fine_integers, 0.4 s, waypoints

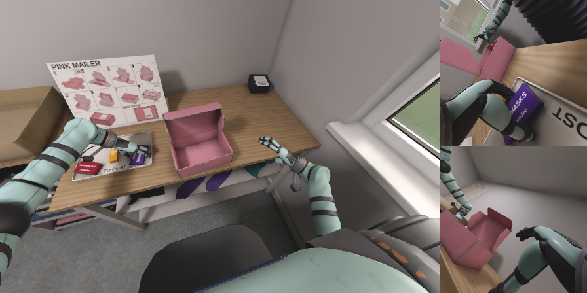R 393 -295 890, 67 58 -47, 36 31 88, 81, tips 12 -19 98, 18 98 99, 3 98 100. L 559 209 817, 17 -4 -98, 24 97 0, 70, tips 13 2 104, 18 -80 105, 3 -81 105. Base. Camera 128 -22 1368, 56 -19 -80, -28 -96 3
39269,-29514,89030,9927,21638,12981,8060,1237,-1872,9840,1781,9751,9920,348,9820,10008,55888,20852,81733,3530,29436,-263,6995,1254,213,10438,1773,-8027,10520,329,-8055,10531,0,0,0

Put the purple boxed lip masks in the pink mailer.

39264,-29510,89044,9928,21641,12976,8060,1213,-1886,9835,1735,9706,9928,334,9768,10031,55892,20877,81770,3529,29440,-261,5920,1254,-287,10438,1773,-7427,10520,329,-7555,10531,-6,2,0
